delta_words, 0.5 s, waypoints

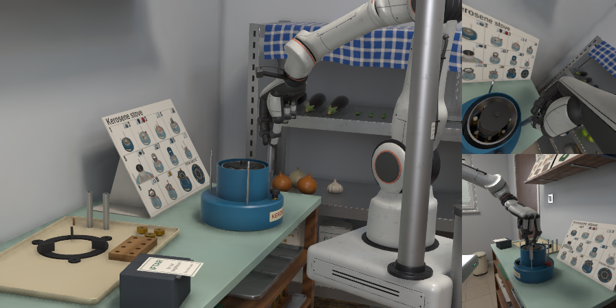R 121 392 2017, -1 100 4, -31 -4 95, 3, tips 22 55 176, 34 79 178, 9 79 177, -14 61 79, -31 60 72. Base. Camera 607, 0 21 98, 100 -2 0

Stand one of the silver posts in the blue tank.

R right 1 down 50 tipaway 0 close 2t501518494i497490496m499491496r500500500l501499501 B500500500
